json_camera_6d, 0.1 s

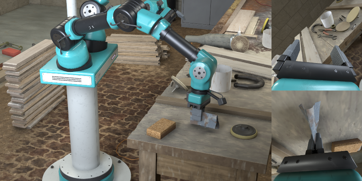R 238 101 1741, -4 94 35, -54 27 -80, 2. L 205 -338 2314, 64 55 -54, -68 73 -6, 94. Camera 846, 0 -91 -41
{"right": {"position": [0.238, 0.101, 1.741], "rotation": [0.839, 0.223, -0.497, -0.543, 0.270, -0.796], "gripper": 0.002}, "left": {"position": [0.205, -0.338, 2.314], "rotation": [-0.364, -0.407, -0.838, -0.678, 0.733, -0.061], "gripper": 0.094}}

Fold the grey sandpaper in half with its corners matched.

{"right": {"position": [0.234, 0.099, 1.735], "rotation": [0.828, 0.238, -0.507, -0.544, 0.125, -0.830], "gripper": 0.000}, "left": {"position": [0.205, -0.338, 2.314], "rotation": [-0.364, -0.407, -0.838, -0.678, 0.733, -0.061], "gripper": 0.094}}
